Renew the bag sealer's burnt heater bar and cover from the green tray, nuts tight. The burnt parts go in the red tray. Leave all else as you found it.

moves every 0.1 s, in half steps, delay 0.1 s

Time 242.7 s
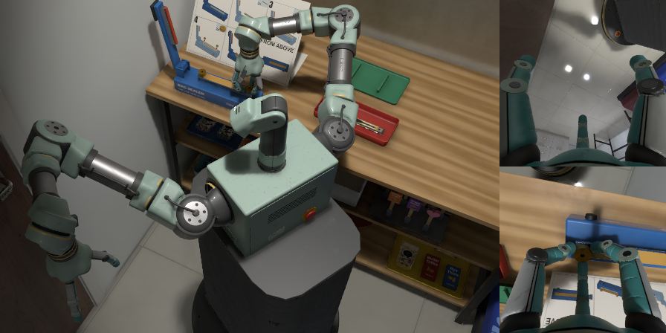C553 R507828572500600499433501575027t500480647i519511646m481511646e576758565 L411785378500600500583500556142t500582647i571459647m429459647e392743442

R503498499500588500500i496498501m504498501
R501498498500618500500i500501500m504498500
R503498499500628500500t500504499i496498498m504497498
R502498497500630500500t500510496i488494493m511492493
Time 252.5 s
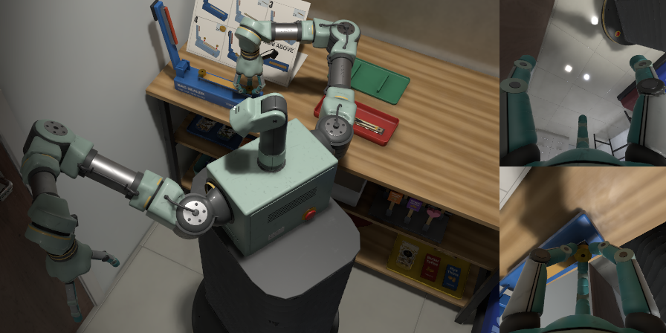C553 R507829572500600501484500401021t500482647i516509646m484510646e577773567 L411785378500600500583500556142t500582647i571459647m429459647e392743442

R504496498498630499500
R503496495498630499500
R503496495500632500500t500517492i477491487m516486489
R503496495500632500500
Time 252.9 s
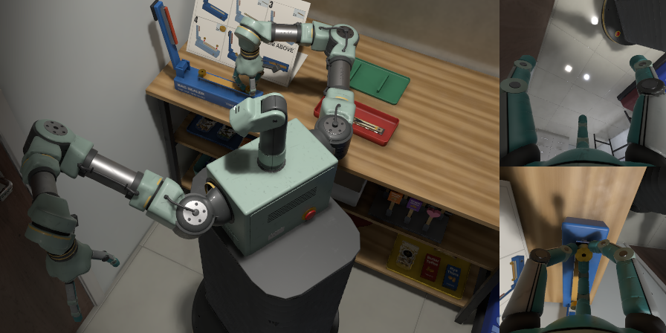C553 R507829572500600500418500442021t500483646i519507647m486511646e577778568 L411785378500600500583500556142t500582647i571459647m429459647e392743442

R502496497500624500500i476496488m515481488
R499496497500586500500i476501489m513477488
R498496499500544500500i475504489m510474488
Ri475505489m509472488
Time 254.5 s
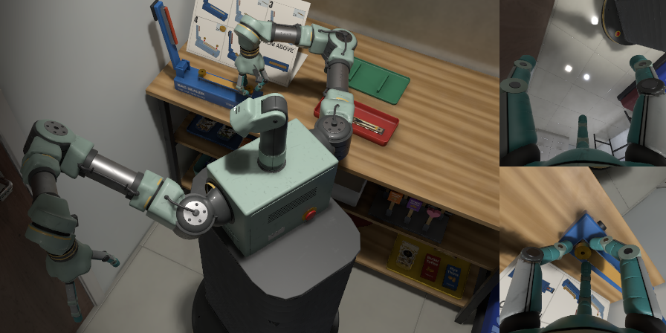C553 R507826572501600500402501519040t500472646i526509646m479518646e575781568 L411785378500600500583500556142t500582647i571459647m429459647e392743442

R484462511500486500500i499503500
R460470527500474500500m498499500
R437476541500464500500
R412482554500456500500
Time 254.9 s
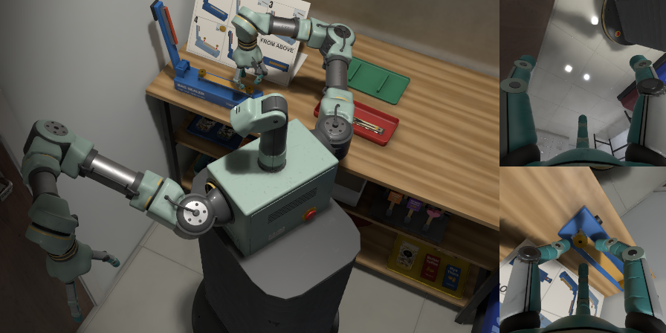C553 R504820574501600500401501511044t500470647i526515647m475516646e572776568 L411785378500600500583500556142t500582647i571459647m429459647e392743442

R396482558500450500500
R385488556502448501500
R382496549502448501500
R392508541502452501500
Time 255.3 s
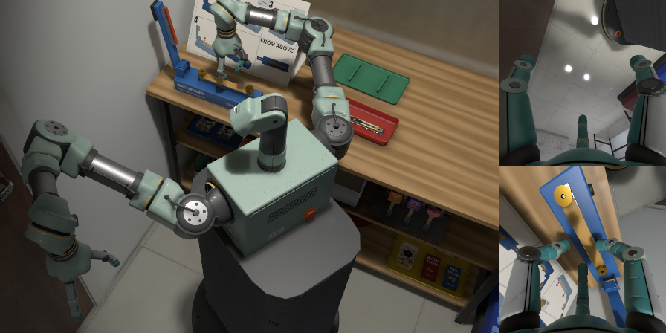C553 R486817584501600499402501482044t500470647i526515647m474515647e554770568 L411785378500600500583500556142t500582647i571459647m429459647e392743442

R406516534502458501500
R436524524501466503500
R461530514501476503500
R487534506
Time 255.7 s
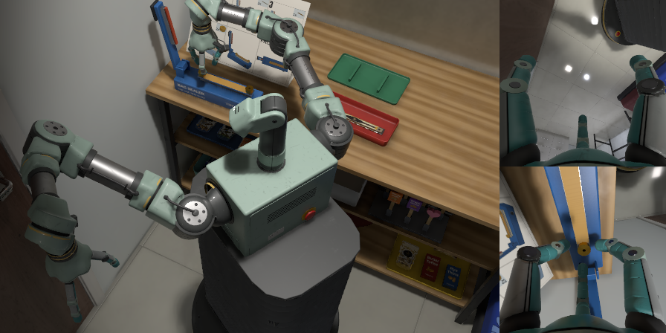C553 R468820590501600499410501457044t500470647i526515647m474515647e533769564 L411785378500600500583500556142t500582647i571459647m429459647e392743442

R496536502502494501500
R503530499
R503526499502500501500
R503514499
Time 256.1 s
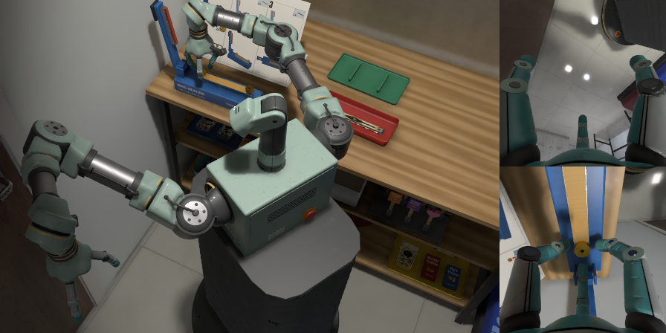C553 R466826591501600500413500451044t500470647i526515647m474515647e531773563 L411785378500600500583500556142t500582647i571459647m429459647e392742442

R503508499
hold
hold
hold
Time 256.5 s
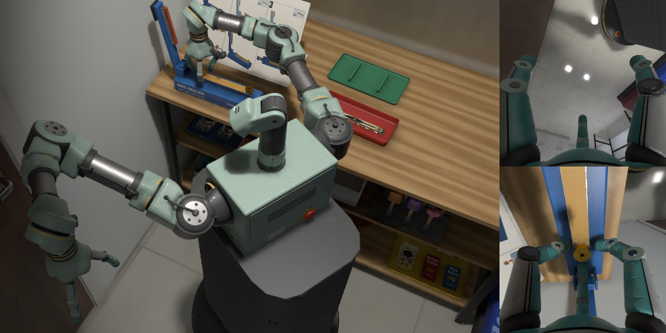C553 R466829591500600500413500452044t500470647i526515647m474515647e531774564 L411785378500600500583500556142t500582647i571459647m429459647e392743442

hold
hold
R504498498
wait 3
R504496500500502500500t500504500i496498500m504498500
R506496501500504500500t500505500m504497500
Rt500505500i496497500m504497500
Rt500505500i496497500m504497500
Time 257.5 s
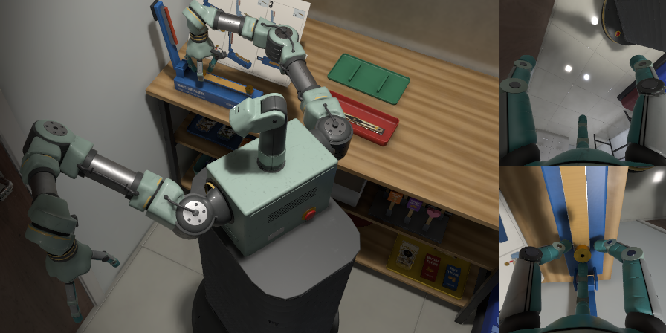C553 R467829591500600500412500452039t500473647i524514647m476514647e532774564 L411785378500600500583500556142t500582647i571459647m429459647e392743442

Rt500505500i496497500m505498500
R503498499500506500500t500505500i496498500m505498500
R503498499500538500500t500505500i495498500m505498500
R503498499500576500500t500505500i495498500m505497500
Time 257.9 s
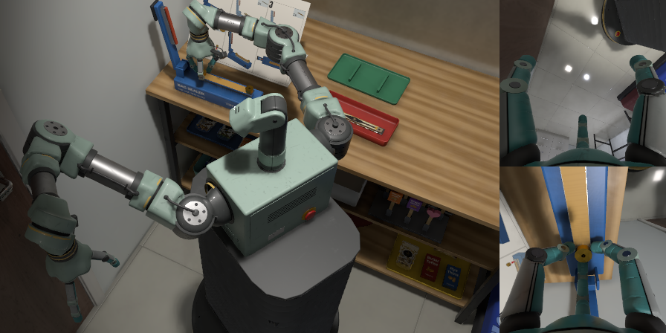C553 R467829592500600500411500454027t500479647i519511647m481511647e532774564 L411785378500600500583500556142t500582647i571459647m429459647e392743442

R504498498500606500500t500505500i499500500m500499500
R504498498500614500500t500505497i492496496m507495496
R501496498500616500500t500510494i484493491m515490491
R503496499500608500500i482493491m516489491
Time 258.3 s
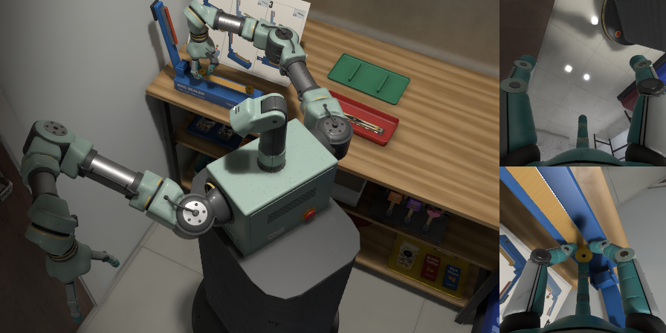C553 R467829591501600500400501506024t500483647i519509647m483512647e531776564 L411785378500600500583500556142t500582647i571459647m429459647e392743442

R503496499500576500500t500511495m515487491
Rt500513494i479495490
R501496498502510501500t500514493i476496488m515486490
Rt500515493i475497488m515484489
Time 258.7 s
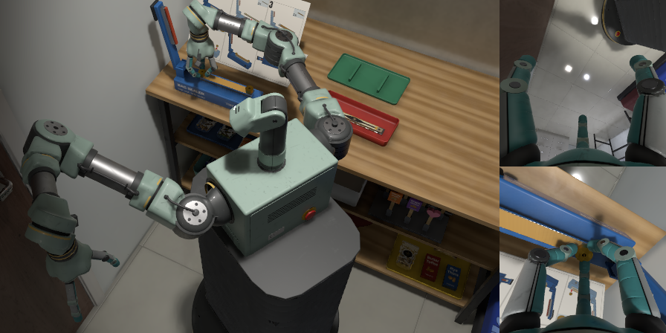C553 R467829592501600499416501554021t500482646i519505646m486512646e531778564 L411785378500600500583500556142t500582647i571459647m429459647e392743442

R503496499
Ri476498489
Rt500518491i473497486m520482486
R503496499499502502500t500524486i465492478m527477478
R503496499499508502500t500525485i464492477m528476476
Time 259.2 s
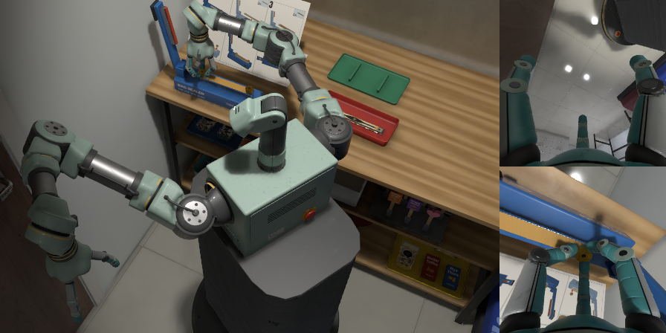C553 R467829591500600500416500554020t500483646i518505646m485511646e531778564 L411785378500600500583500556142t500582647i571459647m429459647e392743442

R502496501500524500500
R503494502500540500500i464493477
R503494502500552500500
R503494502500554500500i464496477m527474475
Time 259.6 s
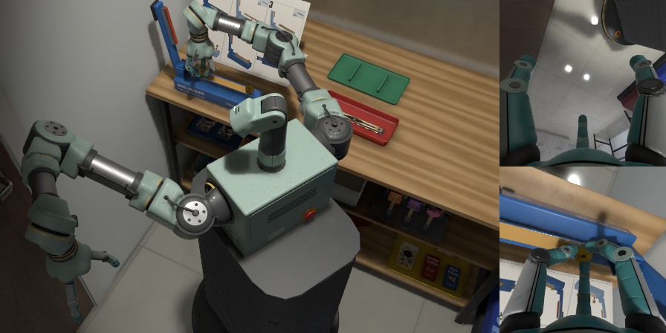C553 R467829591500600500425501566019t500484645i517503645m486513646e531779564 L411785378500600500583500556142t500582647i571459647m429459647e392743442

R503494502502540501500e494512499
Rt501523486i463499478m525470475
Rt501523486i463501478m523468476
hold
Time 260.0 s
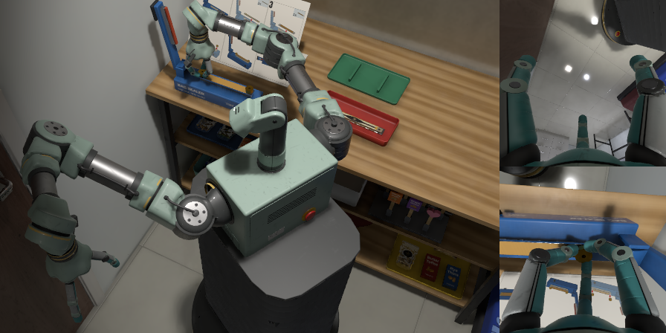C553 R467829591500600500441500580019t500484645i517501645m488515645e531781564 L411785378500600500583500556142t500582647i571459647m429459647e392743442

Rt501523486i462503478m523467475
Rt501518490i469501483m521474481
R503494502500504500500t500506497i491498496m508492496
R503494502500506500500t500499500i501500500m499500500
R503494502t500498500i501502500m498501500
Rt500497500i501503500m496501500
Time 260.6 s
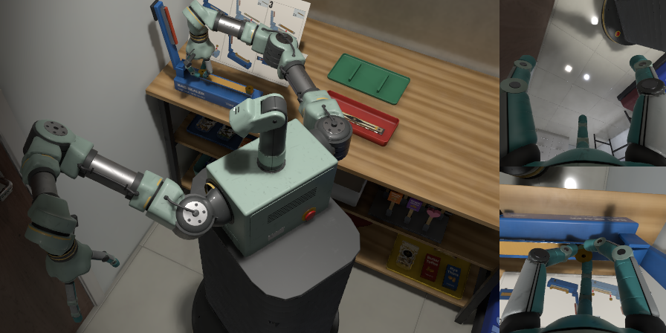C553 R467829591501600500442500581022t500483645i519500645m488516646e531781564 L411785378500600500583500556142t500582647i571459647m429459647e392743442

R504490500t500497500i502504500m496501500
R503482499t500487500i510510500m488503500
R503472499t500479501i520517500m481506501
R504462498500498500500t500479501i519519501m479506501
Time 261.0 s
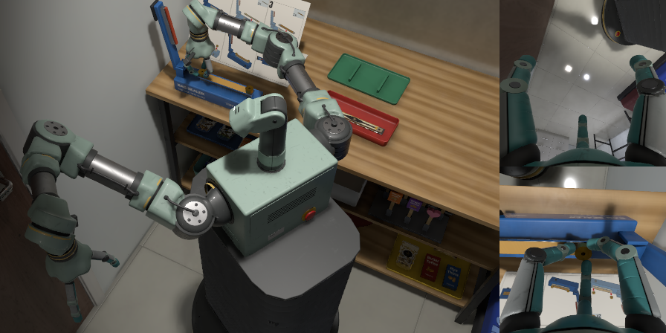C553 R467827592500600500443500582032t500477646i523505645m482517646e531780564 L411785378500600500583500556142t500582647i571459647m429459647e392743442

R505456496500490500500i511513501
R506452490500478500500t500494500i503506501m492502500
R514442473499460502500
R522434453499444502500i499500500e526466507
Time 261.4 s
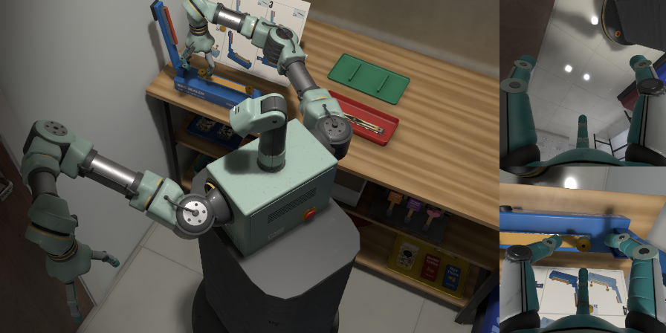C553 R467821591500600500438500579073t500456647i540522647m463523647e531775564 L411785378500600500583500556142t500582647i571459647m429459647e392743442

R534432427500432500500
R542436406500424500500
R547442393500418500500
R549446394498418499500
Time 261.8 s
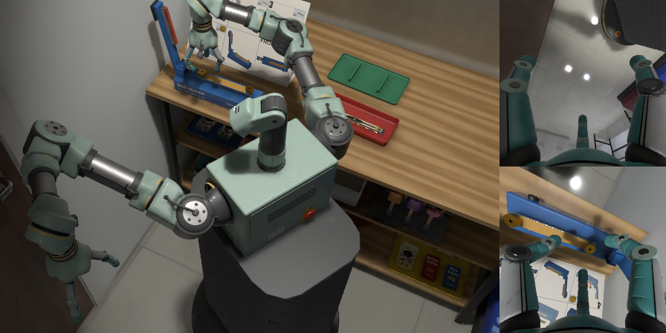C553 R471809580500600501413500550074t500455647i539522647m462523647e538768565 L411785378500600500583500556142t500582647i571459647m429459647e392743442

R542454401498426499500
R530460413498436499500
R516470432498452499500
R508480453498466499500
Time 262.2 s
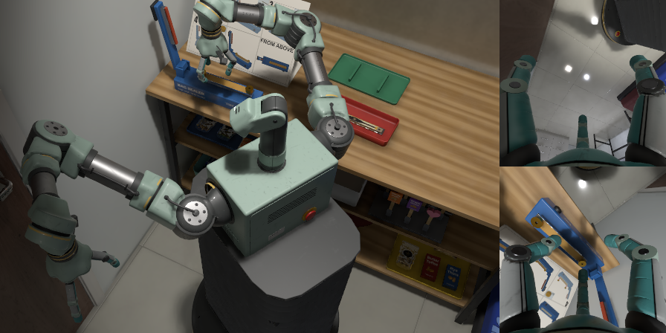C553 R479801562500600501400500505074t500455647i539522647m462523647e546763566 L411785378500600500583500556142t500582647i571459647m429459647e392743442

R502488473498482499500
hold
hold
hold
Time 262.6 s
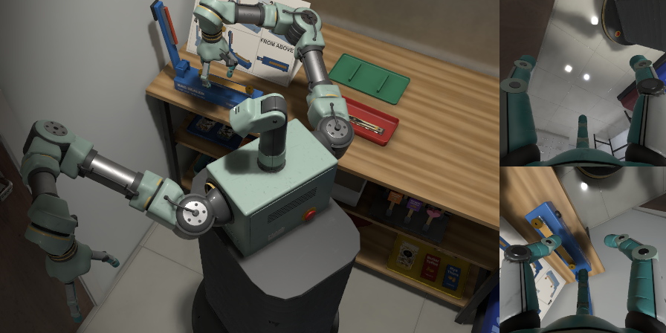C553 R479798556500600500401500489074t500455647i539522647m462523647e546760565 L411785378500600500583500556142t500582647i571459647m429459647e392743442

hold
hold
hold
hold
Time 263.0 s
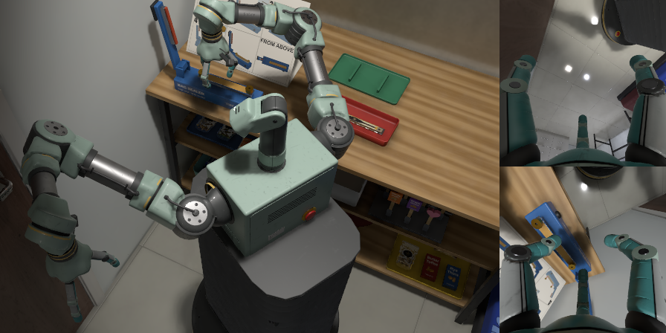C553 R479798556500600500401500490074t500455647i539522647m462523647e546760565 L411785378500600500583500556142t500582647i571459647m429459647e392743442

hold
hold
hold
hold
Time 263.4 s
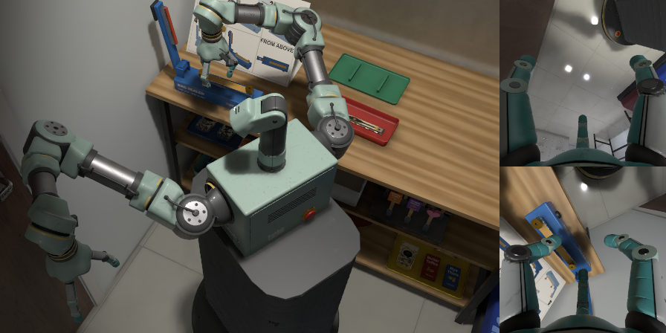C553 R479798556500600500401500490074t500455647i539522647m462523647e546760565 L411785378500600500583500556142t500582647i571459647m429459647e392743442

done
